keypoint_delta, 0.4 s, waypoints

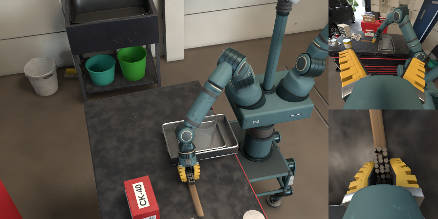R 62 1341 946, 9 87 -48, -98 0 -19, 23. L 683 1002 1187, -97 15 -17, -17 5 98, 87. Camera 1359, -2 71 71, 100 3 0

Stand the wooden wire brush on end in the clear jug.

R500448498483503505515502509 L499500499500500505502500496
